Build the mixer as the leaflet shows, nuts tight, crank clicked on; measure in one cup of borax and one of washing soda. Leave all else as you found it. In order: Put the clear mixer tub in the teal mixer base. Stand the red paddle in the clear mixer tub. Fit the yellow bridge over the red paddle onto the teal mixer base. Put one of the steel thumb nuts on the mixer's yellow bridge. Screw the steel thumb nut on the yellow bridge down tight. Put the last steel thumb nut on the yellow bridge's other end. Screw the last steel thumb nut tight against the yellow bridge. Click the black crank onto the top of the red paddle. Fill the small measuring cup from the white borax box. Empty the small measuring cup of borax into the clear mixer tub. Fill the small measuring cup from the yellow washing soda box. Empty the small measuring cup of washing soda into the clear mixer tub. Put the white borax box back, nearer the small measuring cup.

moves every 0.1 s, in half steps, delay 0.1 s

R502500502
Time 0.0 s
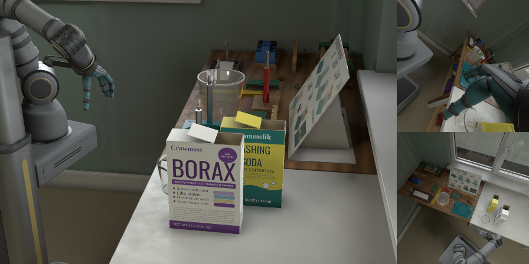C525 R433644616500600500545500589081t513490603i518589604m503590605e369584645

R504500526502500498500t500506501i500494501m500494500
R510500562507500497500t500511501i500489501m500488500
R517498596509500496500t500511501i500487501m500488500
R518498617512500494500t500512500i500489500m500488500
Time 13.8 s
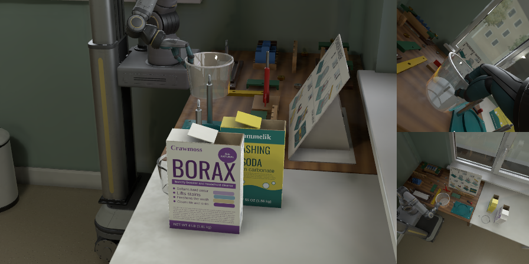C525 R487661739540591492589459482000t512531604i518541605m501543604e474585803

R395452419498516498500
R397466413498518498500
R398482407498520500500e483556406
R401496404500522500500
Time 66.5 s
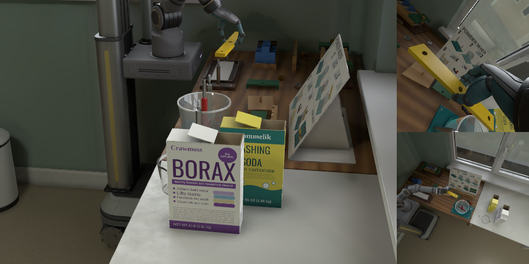C525 R523637723500600500596500472026t513521604i517560605m504560605e488603803

B487452501
B484444502
B483438501
B482436502
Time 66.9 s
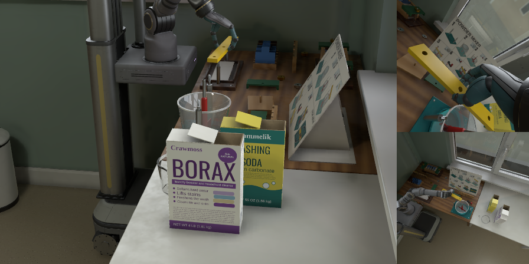C525 R515638705500600500596500473026t513521604i517560605m504560605e479603783

B483438501
B485445502
B488455501
B491468501
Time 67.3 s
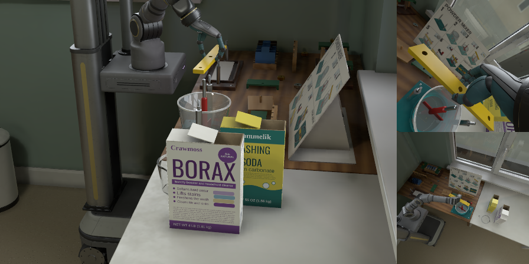C525 R506638685500600500596500473026t513521604i517560605m504560605e471603766

B495482500
hold
hold
hold
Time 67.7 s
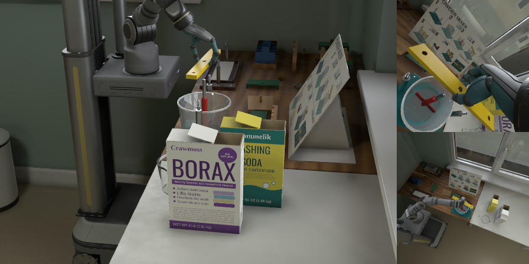C525 R502638676500600500596500473026t513521604i517560605m504560605e468602758

hold
hold
R500500500
hold
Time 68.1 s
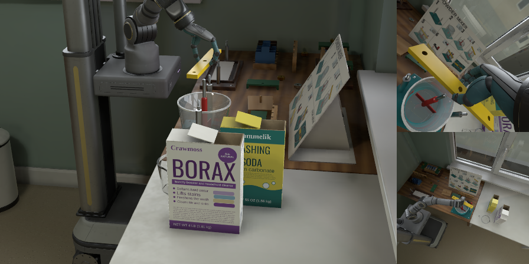C525 R503638677500600500596500473026t513521604i517560605m504560605e468603758

hold
R498528502500488500500
R498552502500478500500
R496558501500474500500
R498544502500480500500
hold
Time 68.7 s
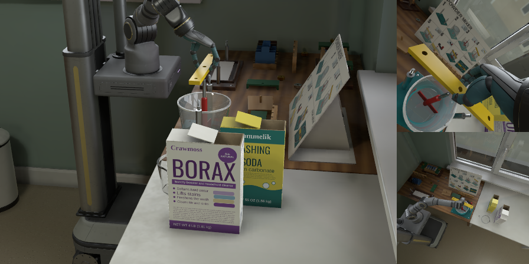C525 R502643677500600500598500481026t513521604i517560605m504560605e468604756

hold
R500502500
hold
hold
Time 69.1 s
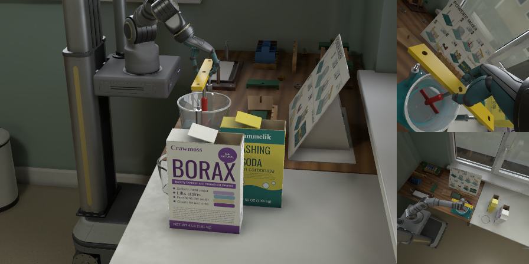C525 R502646677500600500599500486026t513521604i517560605m504560605e467605755

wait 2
R502504502500500502500
R502508502
R502512502
R502514502
R502514502
